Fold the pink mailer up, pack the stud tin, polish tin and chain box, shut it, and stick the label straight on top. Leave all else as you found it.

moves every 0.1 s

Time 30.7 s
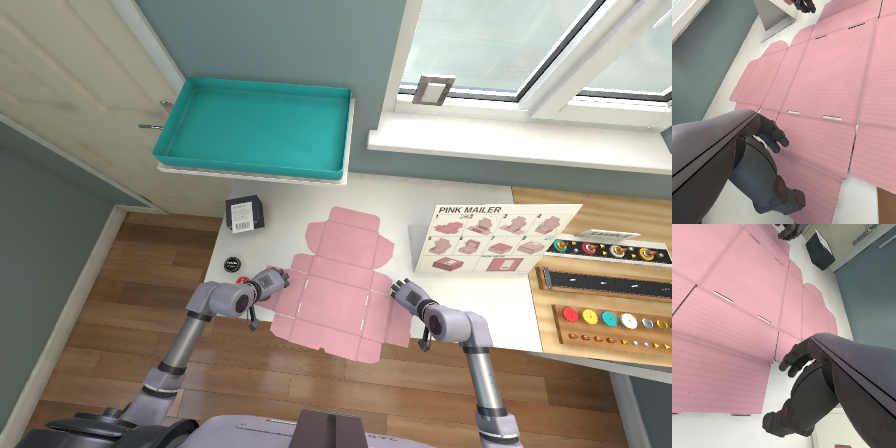C569 R560703262529595506424519562060t515509625i524584626m505584625r486585622l464585609e582641169 L447703270480598495424481438062t515492624i524415626m505415626r486414622l464414609e402640188 E507569

R493472498502493509500 L507474524505501492500
R487481493503491512500 L513486530508502488500
R484487489503491514500 L515494533509502485500
R482491486504492514500 L515496534509502485500
R479498481505498513500 L515496533509502486500
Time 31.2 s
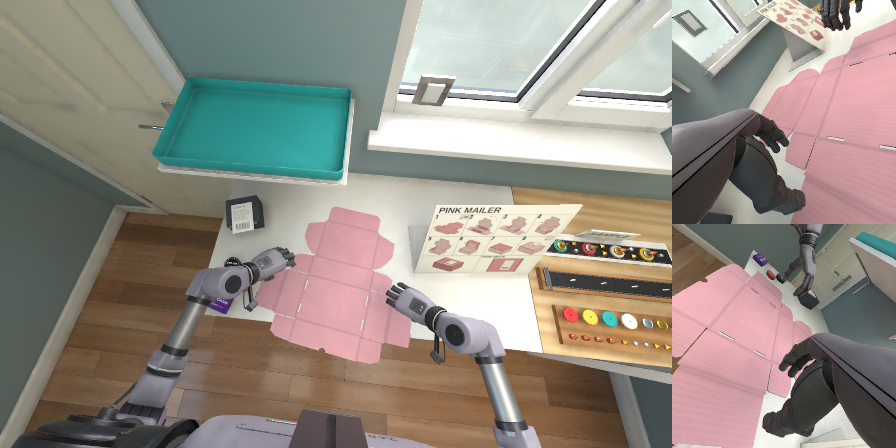C569 R551694257505599515414496551060t515509625i524584626m505584625r486585622l464585609e590636165 L455697287504599510421509440062t515492624i524415626m505415626r486414622l464414609e402642196 E507569

R477504473506505512500 L516496533509502485500
R477509469507510509500 L515497532509502485500
R478513469506513508500 L515497533510501485500
R478514469506515507500 L516497534510501486500
R478514468506515506500 L516497534510502486500
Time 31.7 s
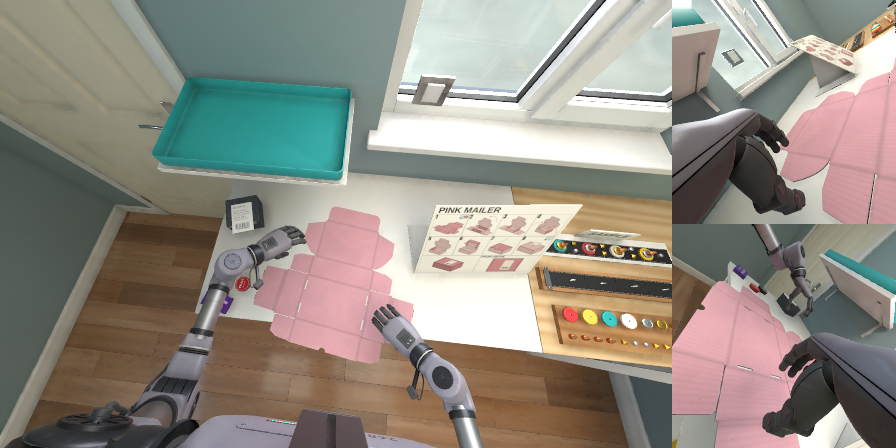C569 R538700240493596527429476567060t515509625i524584626m505584625r486585622l464585609e571629143 L465694306532591526426541447062t515492624i524415626m505415626r486414622l464414609e413648206 E507569

R479514468506514506500 L515497533509502486500
R480514470506514506500 L515497533509502486500
R483512476505512504500 L516497534510502486500
R487509482504509503500 L517497534510502486500
R494505490 L517498535509502486500
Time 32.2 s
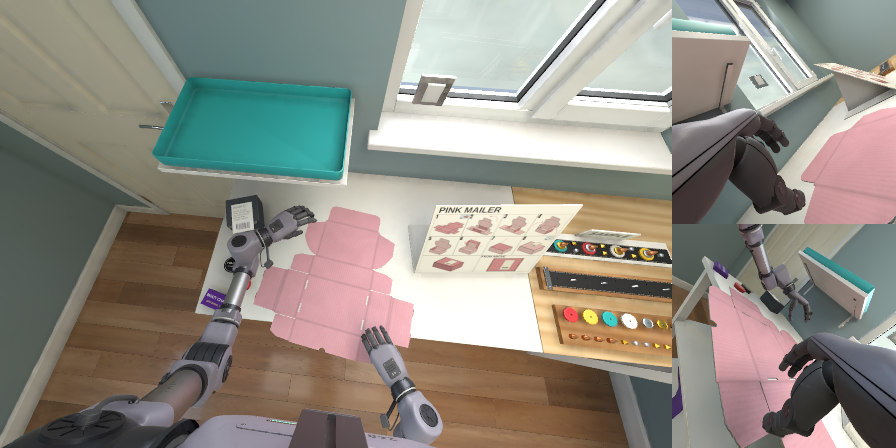C569 R529706228492593537447465577060t515509625i524584626m505584625r486585622l464585609e539619133 L473692323554575537437566458062t515492624i524415626m505415626r486414622l464414609e427652223 E507569

R498502497500501500500 L516498534509501486500
L514498527507501488500
R500499501500500500500 L510499519505501492500
L504500510
L501500503501500499500
